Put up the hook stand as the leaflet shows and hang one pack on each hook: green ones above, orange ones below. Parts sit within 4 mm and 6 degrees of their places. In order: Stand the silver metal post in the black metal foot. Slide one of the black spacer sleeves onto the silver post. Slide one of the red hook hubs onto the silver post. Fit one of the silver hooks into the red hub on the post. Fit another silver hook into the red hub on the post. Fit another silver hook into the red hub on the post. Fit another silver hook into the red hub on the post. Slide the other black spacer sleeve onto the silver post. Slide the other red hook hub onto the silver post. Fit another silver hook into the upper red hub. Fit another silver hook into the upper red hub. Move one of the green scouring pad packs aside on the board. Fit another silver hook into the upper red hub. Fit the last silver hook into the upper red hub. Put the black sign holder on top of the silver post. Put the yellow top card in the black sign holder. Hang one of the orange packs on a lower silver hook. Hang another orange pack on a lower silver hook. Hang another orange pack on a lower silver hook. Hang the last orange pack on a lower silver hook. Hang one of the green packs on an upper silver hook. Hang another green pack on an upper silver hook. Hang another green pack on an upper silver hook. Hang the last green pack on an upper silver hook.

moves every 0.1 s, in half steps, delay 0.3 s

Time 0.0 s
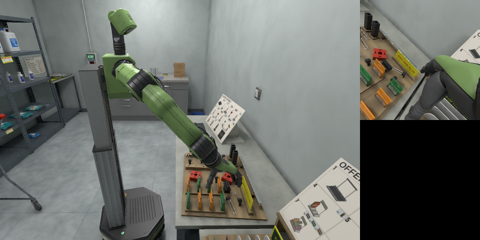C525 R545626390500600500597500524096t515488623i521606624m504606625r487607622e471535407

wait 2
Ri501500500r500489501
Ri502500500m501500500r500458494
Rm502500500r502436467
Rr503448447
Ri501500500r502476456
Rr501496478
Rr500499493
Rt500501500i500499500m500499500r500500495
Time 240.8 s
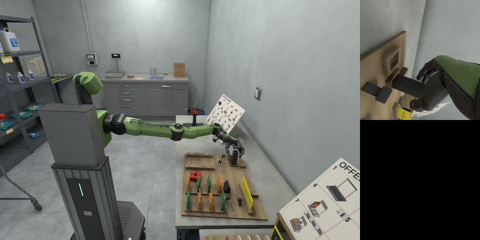C525 R587657482496535407600499495050t515514625i524579626m506579625r490540566e498630502

Rt500505500i500495500m500495500
Rt500505500i500494500m500495500
Rt500504500i500494500m500495500
Rt500504500i500494500m500495500
Rt500505500i500494500m500495500
Rt500505500i500494500m500495500
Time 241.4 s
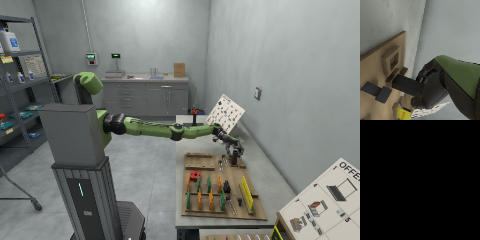C525 R587657482496535407600499495037t515521625i524572626m506573625r490540566e498630502

Rt500505500i500494500m500495500
Rt500506500i500494500m500495500
Rt500501500i500499500m500495500
Rt500503499i500497499m500499499
Rt501513496i499492497m500496497r500500498
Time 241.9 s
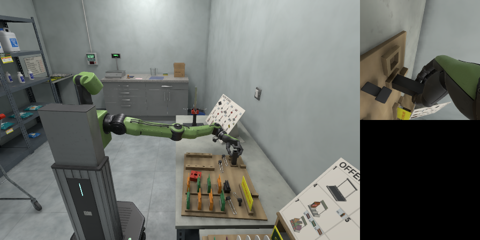C525 R587657482496535407600499495024t515526625i524564626m506565626r490540566e498630502

Rt502523493i498488496m500492496r500500497
Rt503528490i497485495m499488495
Rr500500497
Rr500500497
hold
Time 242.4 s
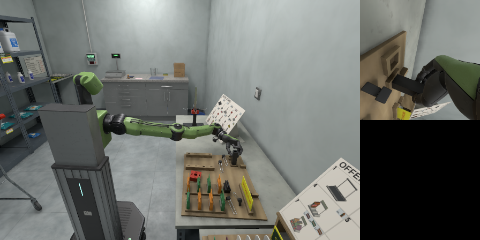C525 R587657482496535407600499495021t515528624i524563626m506563625r490540564e498630502

Rt502526491r500500497
hold
Rr500501497
R500494500
R500482500e500484500
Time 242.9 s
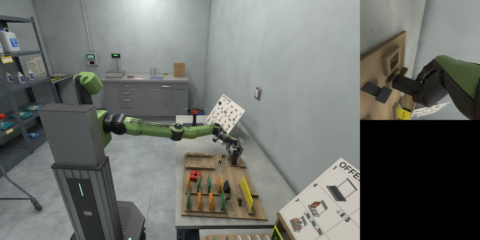C525 R587657482496535407600499495020t515528624i523563626m505563625r490540560e498630502

R500464500r500501498e500466500
R498452499e500456500
R497446500e500452500
R499448502r500501499e500452500
R500454500e500456500
